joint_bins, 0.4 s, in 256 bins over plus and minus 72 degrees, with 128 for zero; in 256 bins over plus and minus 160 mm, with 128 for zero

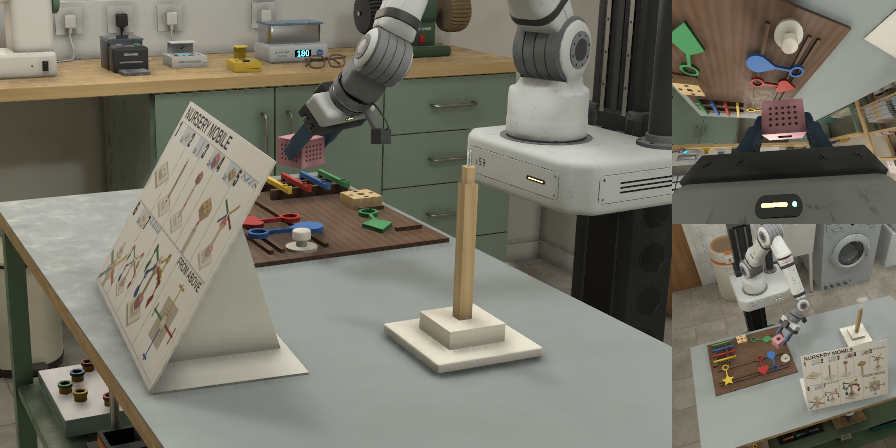R joints -19 32 118 -63 52 -41, 549 -2 972, 23 -67 -71, 94 33 -1, 54. Torso joints 538. Base. Camera 1359 1547 1338, -47 -84 -27, -87 49 1

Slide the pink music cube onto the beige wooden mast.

110 123 123 134 132 117 98 128 128 128 128
